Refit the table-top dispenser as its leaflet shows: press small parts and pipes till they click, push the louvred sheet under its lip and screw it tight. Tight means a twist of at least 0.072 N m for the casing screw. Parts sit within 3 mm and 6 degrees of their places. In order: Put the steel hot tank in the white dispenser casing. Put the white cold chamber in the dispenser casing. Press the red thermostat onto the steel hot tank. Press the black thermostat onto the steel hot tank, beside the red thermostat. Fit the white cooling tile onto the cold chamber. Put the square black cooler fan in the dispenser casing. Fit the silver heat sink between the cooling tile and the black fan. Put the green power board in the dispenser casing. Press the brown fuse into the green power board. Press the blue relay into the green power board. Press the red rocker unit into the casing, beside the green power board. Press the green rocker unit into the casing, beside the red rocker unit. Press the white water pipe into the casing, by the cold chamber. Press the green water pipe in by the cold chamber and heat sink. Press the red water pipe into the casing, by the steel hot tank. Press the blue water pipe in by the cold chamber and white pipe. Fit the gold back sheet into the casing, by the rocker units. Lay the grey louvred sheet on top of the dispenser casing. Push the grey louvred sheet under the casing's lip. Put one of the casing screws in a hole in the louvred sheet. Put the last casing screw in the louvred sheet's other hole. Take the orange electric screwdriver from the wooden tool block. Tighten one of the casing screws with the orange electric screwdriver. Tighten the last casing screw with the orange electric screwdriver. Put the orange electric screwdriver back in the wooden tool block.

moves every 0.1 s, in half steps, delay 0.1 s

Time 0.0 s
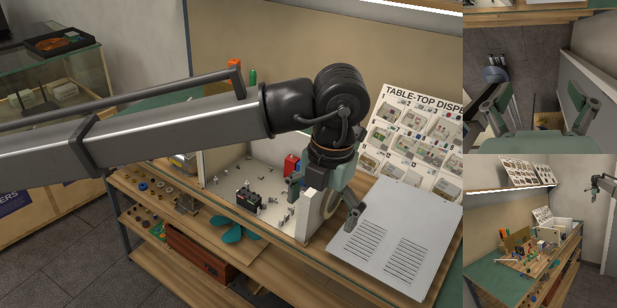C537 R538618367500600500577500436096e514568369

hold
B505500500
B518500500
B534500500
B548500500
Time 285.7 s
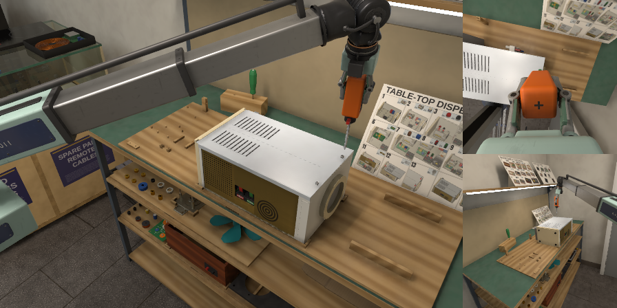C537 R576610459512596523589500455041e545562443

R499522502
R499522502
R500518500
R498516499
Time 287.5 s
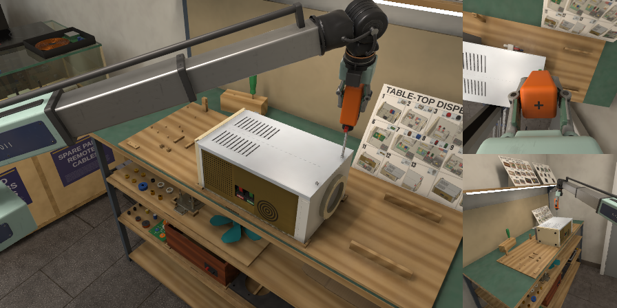C537 R576616459511597523589500455041e545568443

hold
hold
hold
hold
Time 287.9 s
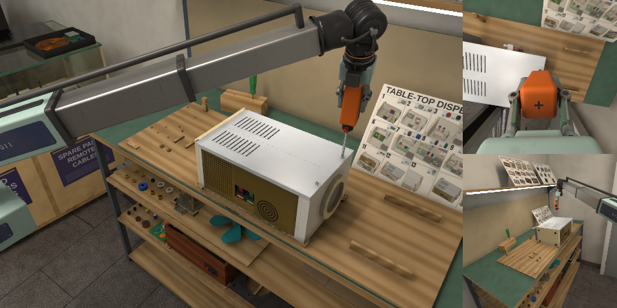C537 R575616459511597523589500455041e545568443

hold
hold
hold
R503514499
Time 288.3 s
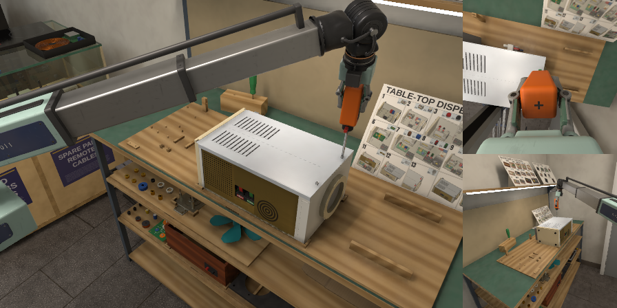C537 R575617459511597523589500455041e545568443

hold
hold
hold
hold
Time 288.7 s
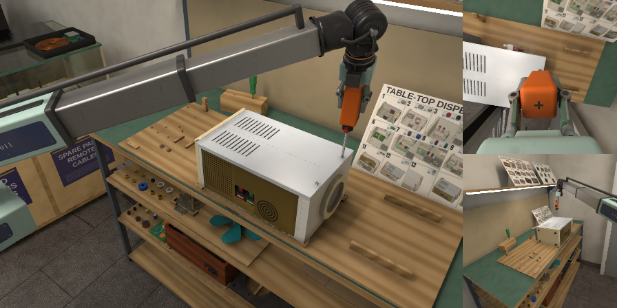C537 R575617459511597523589500455041e545568443

hold
hold
hold
R503514502
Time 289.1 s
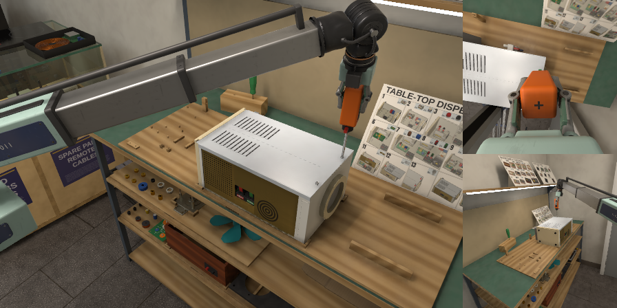C537 R575617459511597523589500455041e545568443

hold
hold
hold
hold
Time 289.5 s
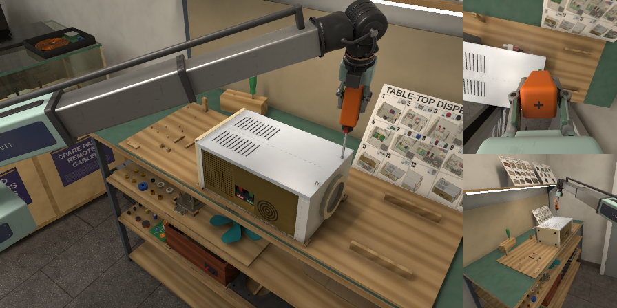C537 R576617459511597523589500455041e545568443

hold
hold
R502514501
hold
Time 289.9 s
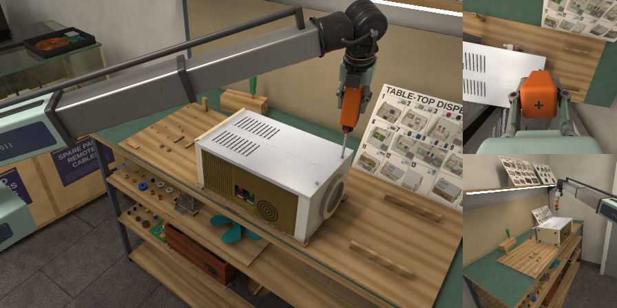C537 R576617459511597523589500455041e546568443

hold
hold
hold
hold
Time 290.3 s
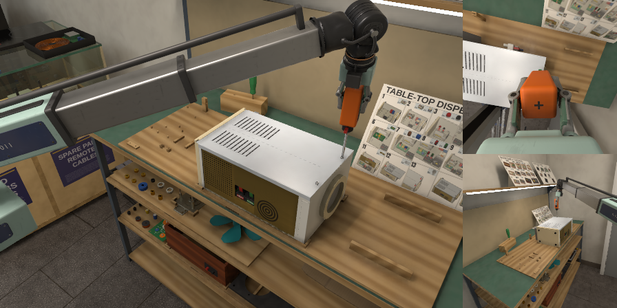C537 R575617459511597523590500456041e546568443

hold
hold
hold
hold
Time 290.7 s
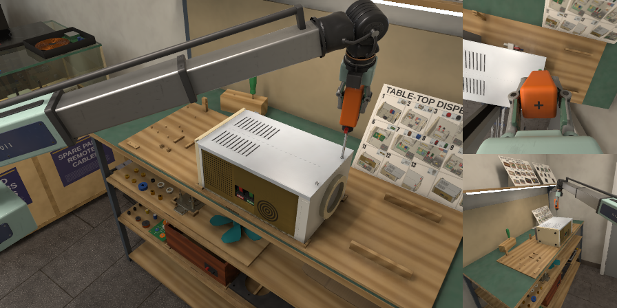C537 R576617459511597523590500457041e546568443

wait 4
R502512501500500500500
R502508501500498500500
R502504501500494500500
R502500501500494500500
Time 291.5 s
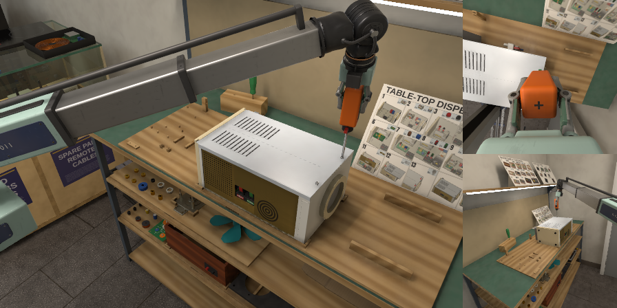C537 R575617459511597523591500458041e546568443

R502496501
R502490501
R500486500501498498500
R500480500
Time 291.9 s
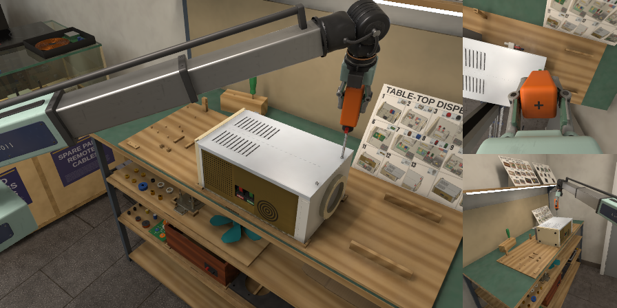C537 R576617459510597523591501460041e546568443

hold
hold
hold
hold
R496482495
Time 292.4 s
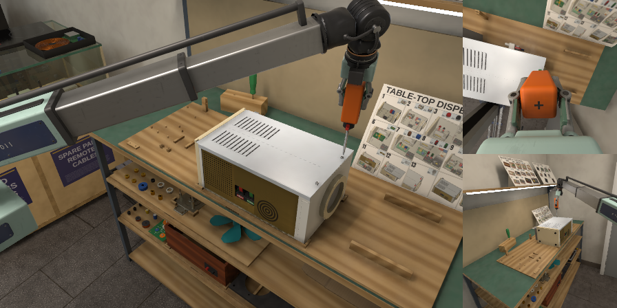C537 R576615459510597524592500460041e546566443

R489470487500502500500
R475462468
R459466449500504500500
R441476428500504500500
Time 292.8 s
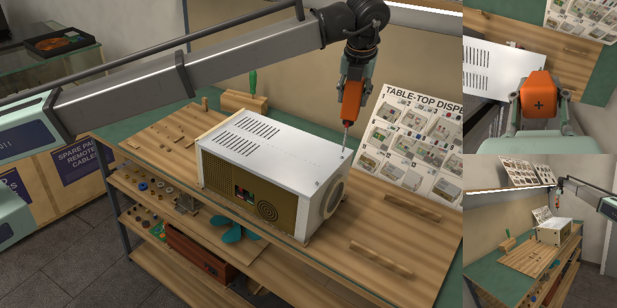C537 R574611457510597524591500459041e545563441

R429486417500504500500
R426494410500506500500
R428496414
R438500425500504500500
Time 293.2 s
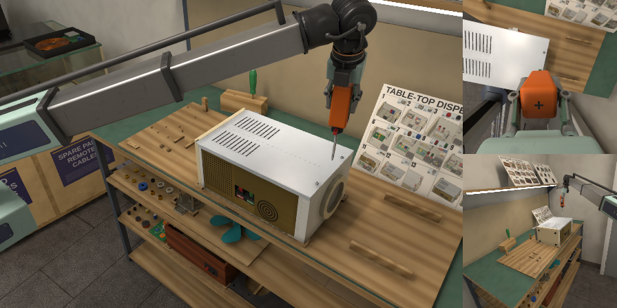C537 R563609444511597523590500457041e534561430

R449502438
R463506454
R475506468499502502500
R484504483
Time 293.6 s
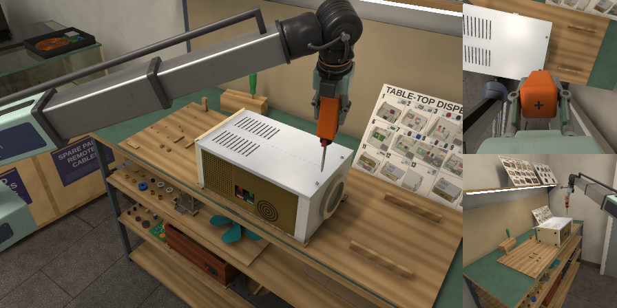C537 R554610433512597523590500456041e524562419

hold
hold
hold
hold
R499508497
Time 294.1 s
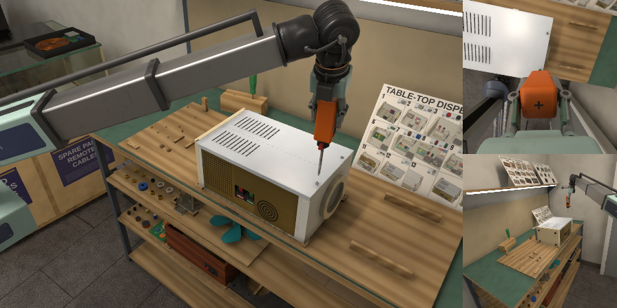C537 R553610432511597523589500455041e523562419

R499518497501500498500
R499526497
R498524499
R500520500
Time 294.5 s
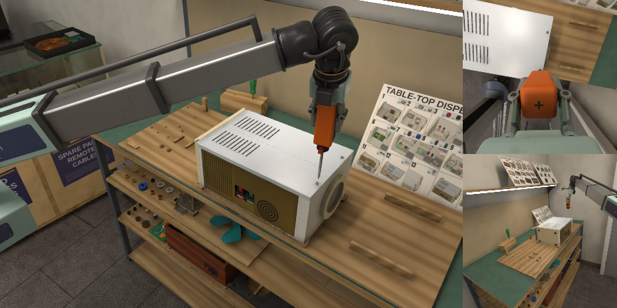C537 R553614432512597523589500455041e523566418

R500516500
R500514500
R500512500
hold
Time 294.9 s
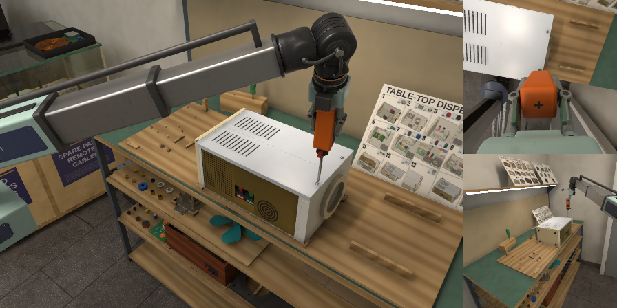C537 R553615432512596523589500455041e523568418

R500510500
hold
hold
hold
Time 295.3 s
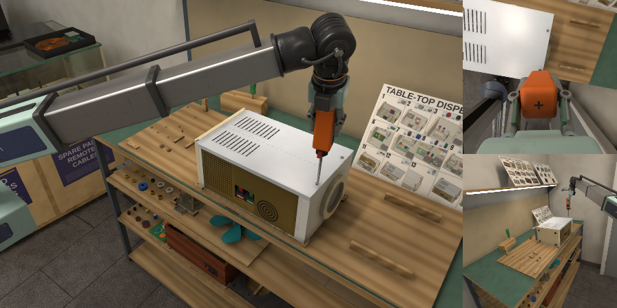C537 R553615432511597523589500455041e523568418

hold
hold
hold
hold
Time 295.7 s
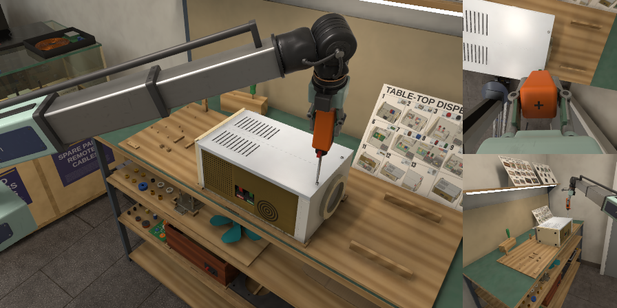C537 R553616432512596524589500455041e523568418

hold
hold
hold
hold
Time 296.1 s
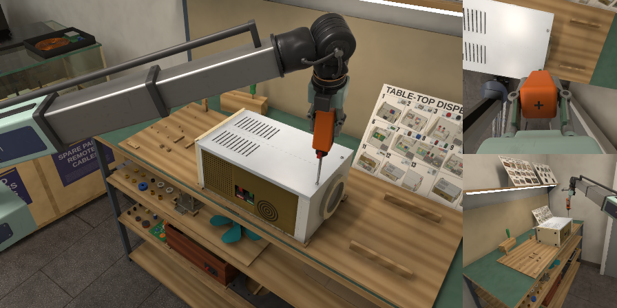C537 R553616432511597523589500455041e523568418

hold
hold
hold
hold
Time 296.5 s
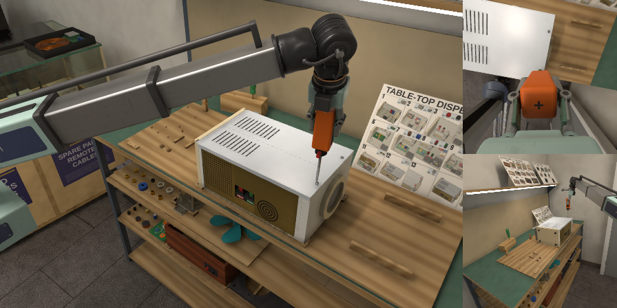C537 R553616432511596524589501455041e523568418

hold
hold
hold
hold
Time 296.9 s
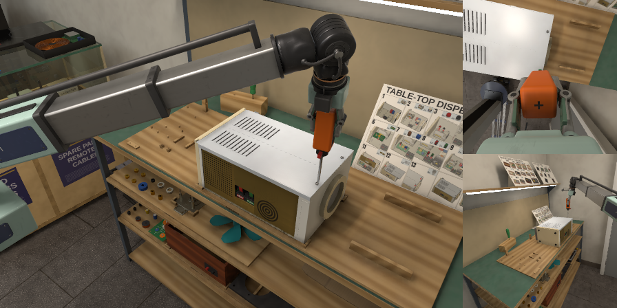C537 R553616432512596523589500455041e523568418

hold
hold
hold
hold
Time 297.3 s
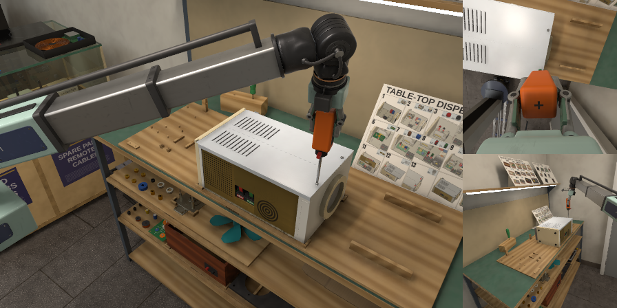C537 R553616432511597523589500455041e523568418

hold
hold
hold
hold
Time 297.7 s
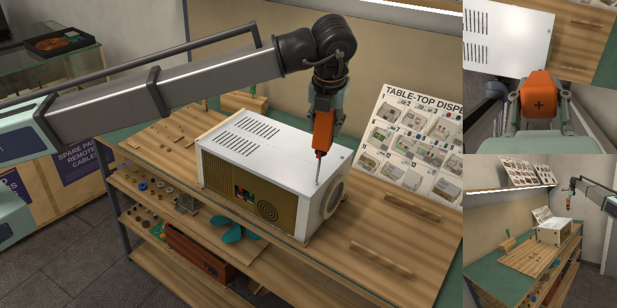C537 R553616432511596524589501455041e523568418

hold
hold
hold
hold
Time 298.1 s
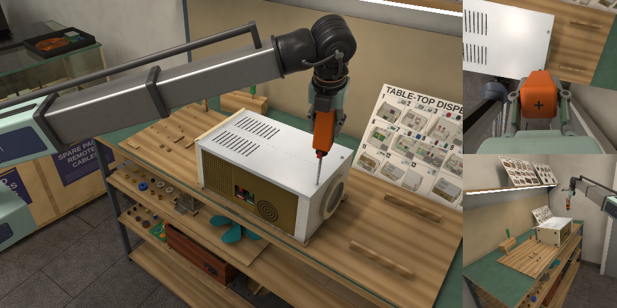C537 R553616432512596524589500455041e523568418

hold
hold
hold
hold
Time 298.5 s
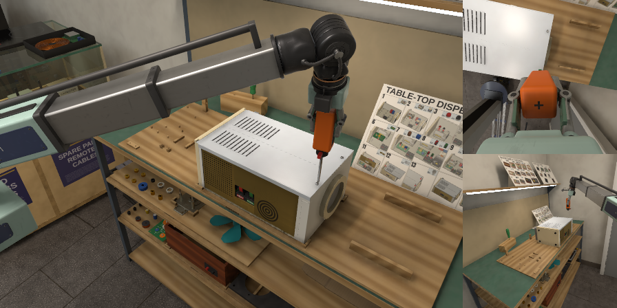C537 R553616432512597523589500455041e523568418

hold
hold
hold
hold
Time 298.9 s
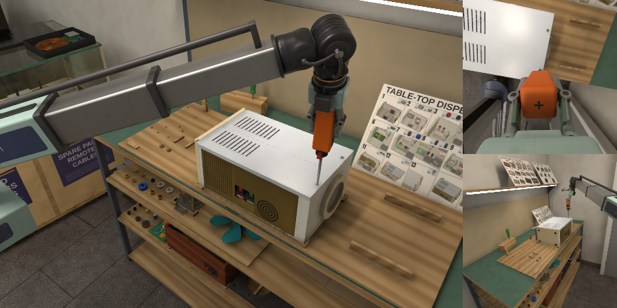C537 R553616432511597523589500455041e523568418

hold
hold
hold
hold
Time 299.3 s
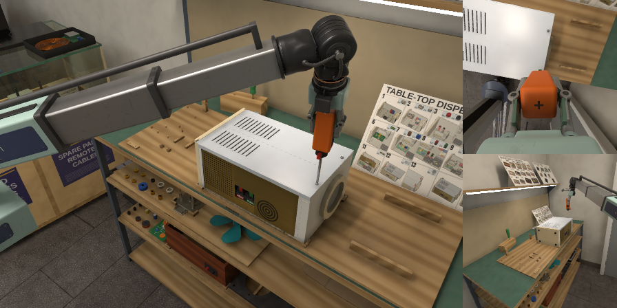C537 R553617432511597523589501455041e523568418

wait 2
R500502500
R500506500
R500508500
R502510501
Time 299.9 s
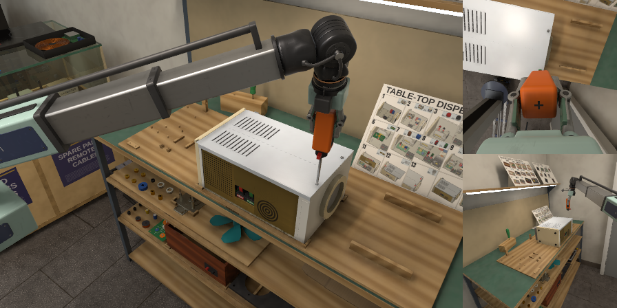C537 R553617432511597523589500455041e523568418

R502512501
hold
hold
hold
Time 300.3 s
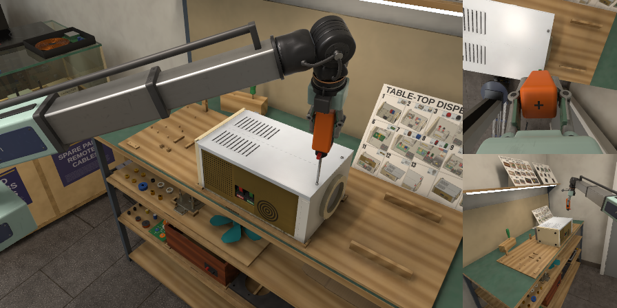C537 R553617432512597523589500455041e523569418

hold
R503512499
hold
hold
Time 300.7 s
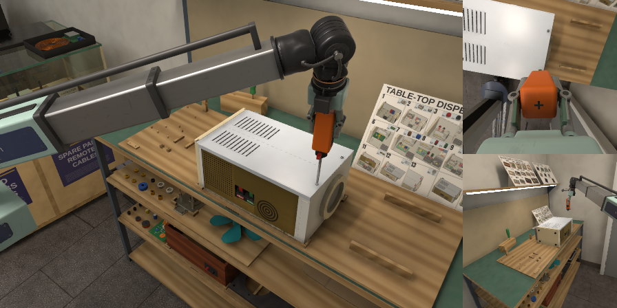C537 R553617432512597523589500455041e523569418

R502512501
R502512501
hold
hold
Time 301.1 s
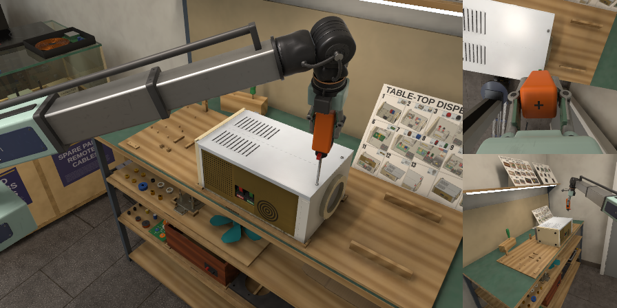C537 R553617432512597524589500455041e523569418

hold
R502512501
hold
hold
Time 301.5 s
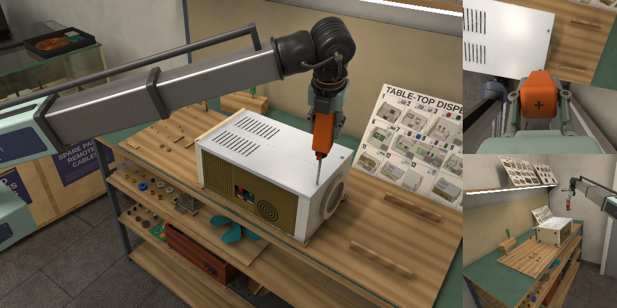C537 R553617432512597524590500456041e523569418

hold
hold
hold
hold
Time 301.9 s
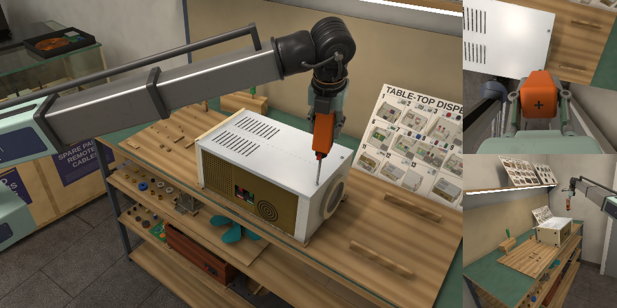C537 R553617432511597523590500456041e523569418

hold
hold
hold
hold
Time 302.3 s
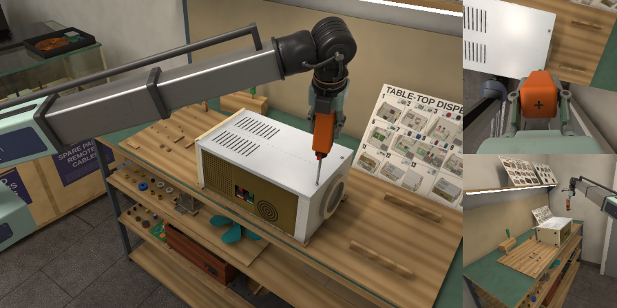C537 R553617432511597524590500457041e523569418

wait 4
R503508499500500500500
R503506499500498500500
R503502499500494500500
R502498501
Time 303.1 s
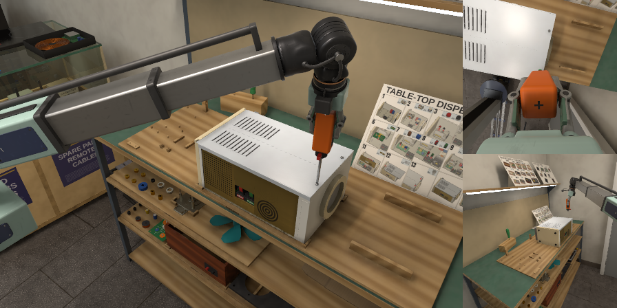C537 R553617432511597524591500458041e523569418

R500492500498494499500
R500488500
R500482500
R498480499
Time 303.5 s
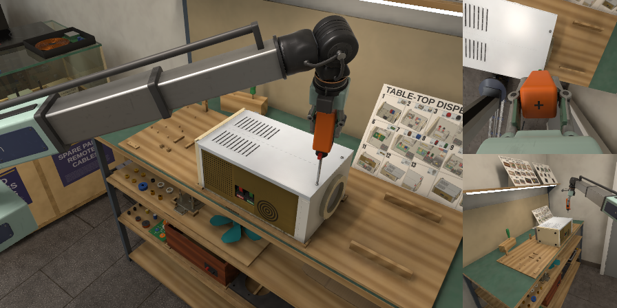C537 R553616432510597523592500460041e524568418

hold
R500492500
R500496500
hold
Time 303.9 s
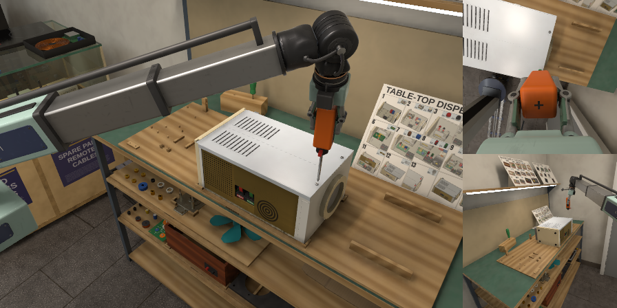C537 R553614432510597523592500460041e523566418

hold
R496482507
R491468518
R478458543
R464460570
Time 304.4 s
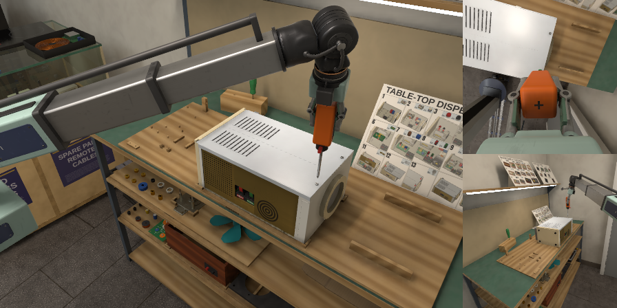C537 R553612434510597523592500460041e523565419

R451470599
R440478621
R434484635502502501500
R429488642
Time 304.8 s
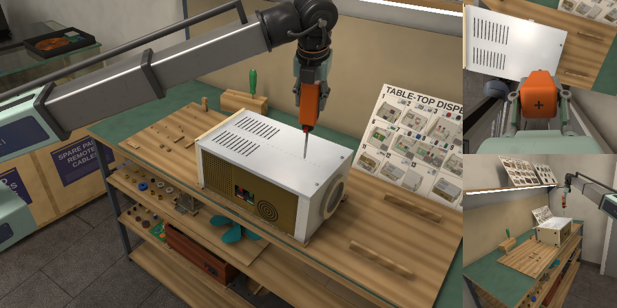C537 R544607452510597523592500460041e514560436

R427492645
R426496647
R428498648
R428498648
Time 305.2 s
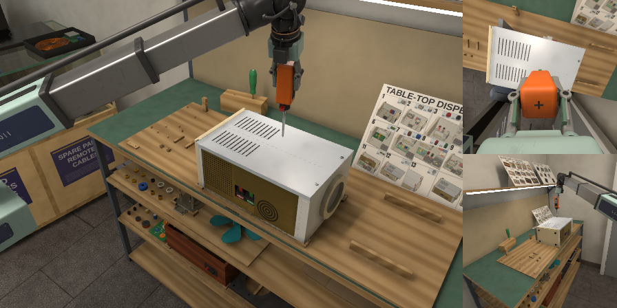C537 R534606473510597523591500459041e506559452

R428498648500502500500
R426498647
R425496649
R425496649
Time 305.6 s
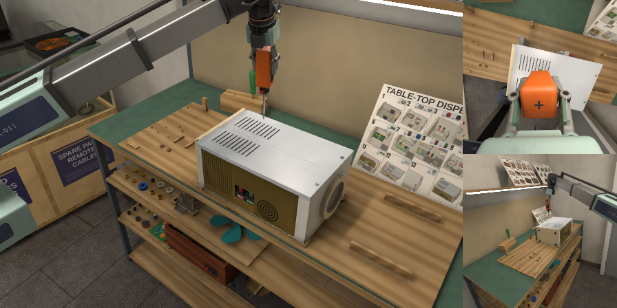C537 R520606500511597523591500458041e492560478

R426498647
R425502646
R423510645502502501500
R421516644
